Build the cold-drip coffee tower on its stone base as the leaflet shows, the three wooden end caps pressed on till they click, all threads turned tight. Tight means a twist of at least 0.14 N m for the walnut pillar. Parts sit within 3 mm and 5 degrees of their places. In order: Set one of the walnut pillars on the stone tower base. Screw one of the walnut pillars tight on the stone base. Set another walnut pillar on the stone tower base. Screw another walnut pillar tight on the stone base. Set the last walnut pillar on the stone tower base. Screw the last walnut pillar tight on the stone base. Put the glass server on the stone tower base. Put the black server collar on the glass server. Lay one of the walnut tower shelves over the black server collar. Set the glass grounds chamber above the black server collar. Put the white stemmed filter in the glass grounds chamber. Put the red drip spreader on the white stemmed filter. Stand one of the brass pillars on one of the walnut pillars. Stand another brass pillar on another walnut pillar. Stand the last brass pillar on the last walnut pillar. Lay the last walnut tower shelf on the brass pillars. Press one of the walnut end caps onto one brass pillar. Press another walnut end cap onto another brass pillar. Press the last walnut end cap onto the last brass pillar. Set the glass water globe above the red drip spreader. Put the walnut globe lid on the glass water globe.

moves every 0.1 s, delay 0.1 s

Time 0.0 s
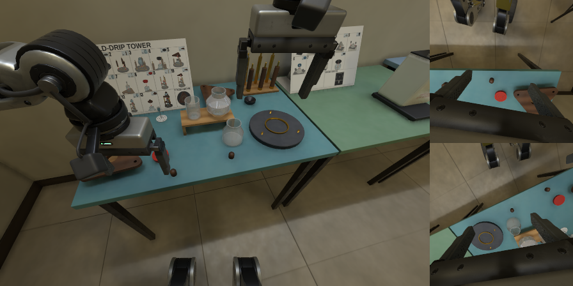C549 R530541317500600500400500500110e596498290 L463572295500600500400500500110e392524282 E500549

hold
B500500496
B500500487
B500500473
R501500500 B500500460
L501500500 B500500449
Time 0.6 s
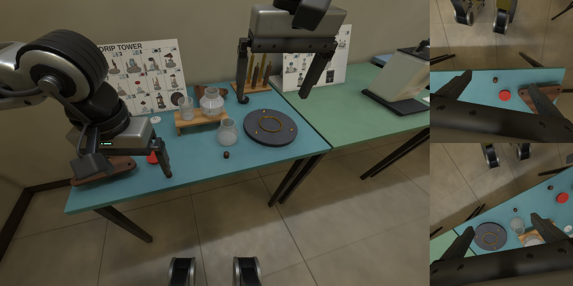C549 R530541317500600500400500500110e595498292 L463572295500600500400500500110e391524280 E500549

B500500439
B499500432
R501500500 B499500427
B500500425
B500500425
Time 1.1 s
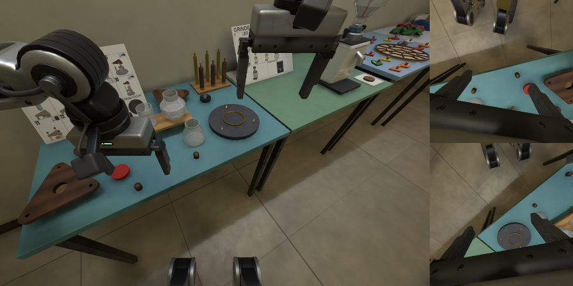C549 R531541317500600500400500500110e594498293 L463572295500600500400500500110e390524279 E500549

R500500500 L500500501 B500500428
B499500434
B499500441
B500500451
R499500500 B500500462
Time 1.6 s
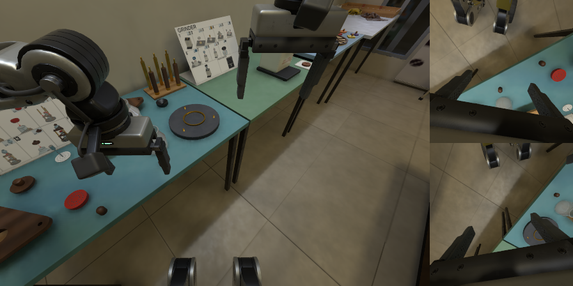C549 R531540317500600500400500500110e595498292 L463572295500600500400500500110e391524280 E500549

B500500475
L499500499 B500500488
R499500500 B504500492
B510500483
B519500467
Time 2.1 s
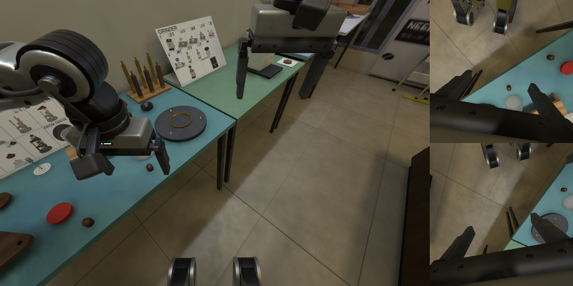C549 R530540317500600500400500500110e596498290 L463572295500600500400500500110e392525281 E500549

B527499453
R501501501 L501500501 B534498442
B538497434
R501500500 L501500501 B541497429
R501500500 B541498428
